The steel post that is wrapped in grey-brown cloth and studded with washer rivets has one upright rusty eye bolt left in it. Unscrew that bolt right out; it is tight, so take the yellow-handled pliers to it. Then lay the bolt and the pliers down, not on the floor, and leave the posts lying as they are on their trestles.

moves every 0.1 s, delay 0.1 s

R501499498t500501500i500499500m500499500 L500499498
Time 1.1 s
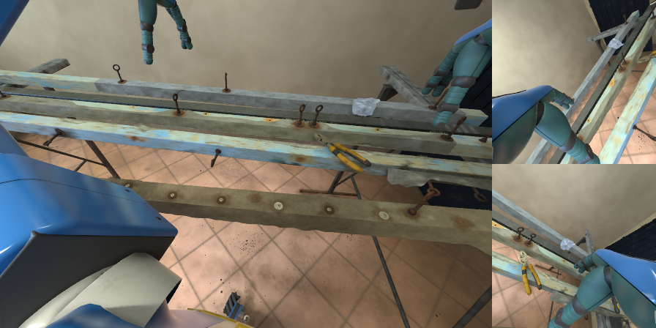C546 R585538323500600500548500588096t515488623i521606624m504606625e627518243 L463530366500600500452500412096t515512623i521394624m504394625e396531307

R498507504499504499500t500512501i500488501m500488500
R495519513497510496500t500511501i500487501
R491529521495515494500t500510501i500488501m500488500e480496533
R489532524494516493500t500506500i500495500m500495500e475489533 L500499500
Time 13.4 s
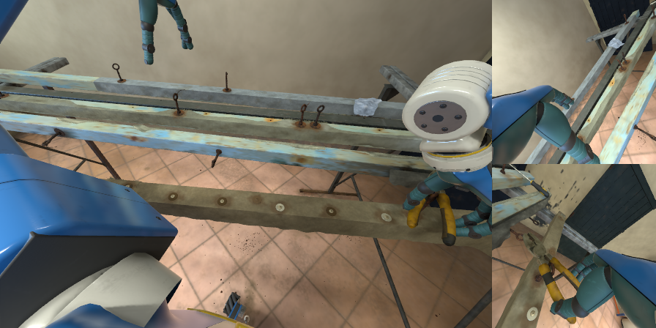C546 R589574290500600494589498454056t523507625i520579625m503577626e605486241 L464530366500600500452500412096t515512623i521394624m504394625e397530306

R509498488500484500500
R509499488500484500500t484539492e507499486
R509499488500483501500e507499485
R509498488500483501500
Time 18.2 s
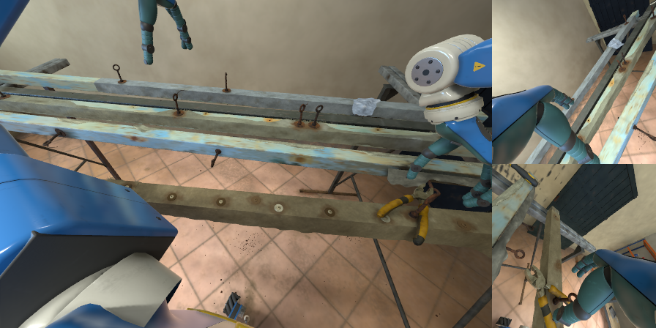C546 R600573306491598483574495433076t515501624i521592625m504592625e603495256 L463530366500600500452500412096t515512623i521394624m504394625e396531307

R500517498
R500517498
R500514498
R501507498
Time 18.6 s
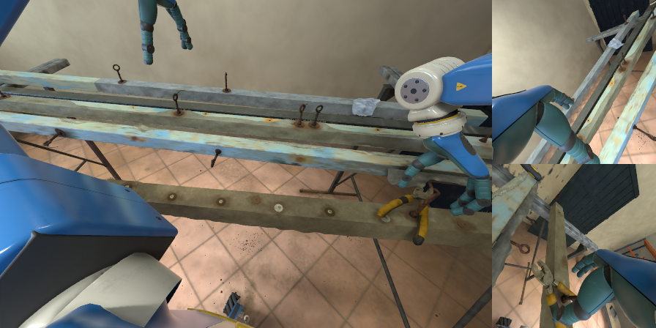C546 R600580306491598482574494433076t515501624i521592625m504592625e603498259 L463530366500600500452500412096t515512623i521394624m504394625e396531307

hold
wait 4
R500499499
hold
R500498499
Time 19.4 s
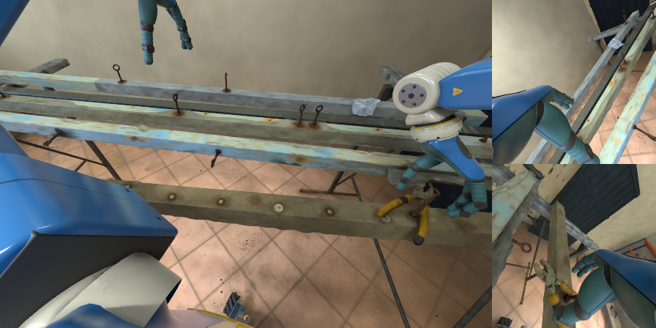C546 R600582306491598482574494433076t515501624i521592625m504592625e604499259 L463530366500600500452500412096t515512623i521394624m504394625e396531307

hold
hold
hold
R500504498
R499509497
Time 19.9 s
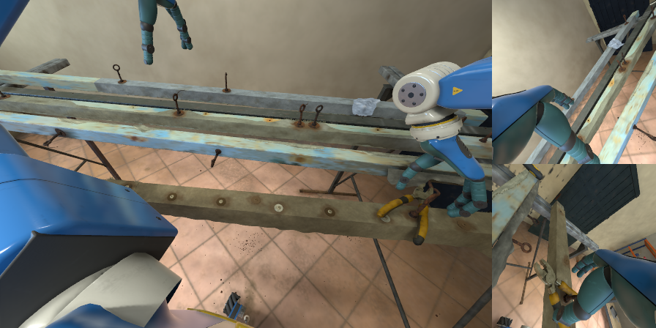C546 R600581306491598482574494433076t515501624i521592625m504592625e604499259 L463530366500600500452500412096t515512623i521394624m504394625e396531307

R499512497
R499510497e498503504
R500508498e498502504
R500505498
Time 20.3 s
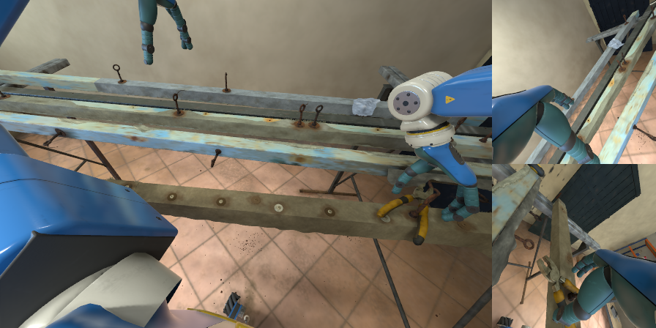C546 R600586306491598482574494433076t515501624i521592625m504592625e604501260 L463530366500600500452500412096t515512623i521394624m504394625e396531307

R501504498
R500504498
hold
hold
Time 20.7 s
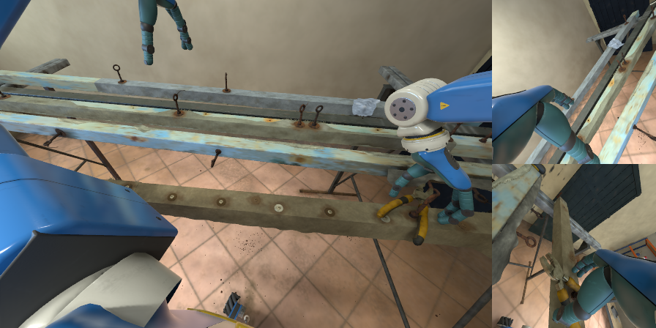C546 R600588306491598482574494433076t515501624i521592625m504592625e604502261 L463530366500600500452500412096t515512623i521394624m504394625e396531307

R501499498
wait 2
Rt500507500i500495500m500495500
hold
Rt500507500m500495500
Rt500506500i500495500m500495500
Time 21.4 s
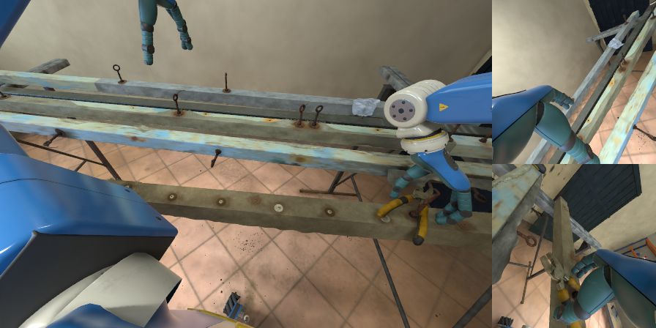C546 R600589305491598482574494433068t515506624i521588625m504589625e604502261 L463530366500600500452500412096t515512623i521394624m504394625e396531307

Rt500505500i500495500m500495500
Rt500505500i500495500m500495500
Rt500499500i500495500m500495500
Ri500495500m500495500
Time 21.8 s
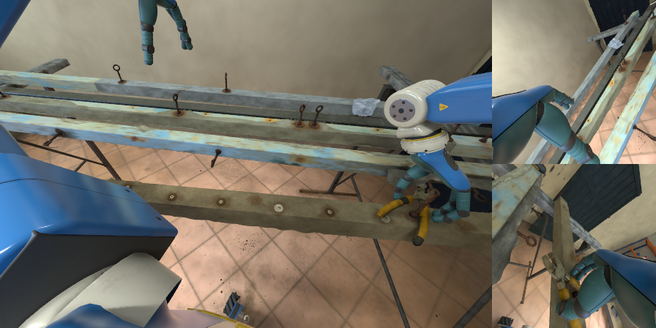C546 R600589305491598482574494433057t515511624i521583625m504583625e604502261 L463530366500600500452500412096t515512623i521394624m504394625e396531307

Ri500495500m500495500
Rt500499500i500495500m500495500
Ri500495500m500495500
Ri500495500m500499500
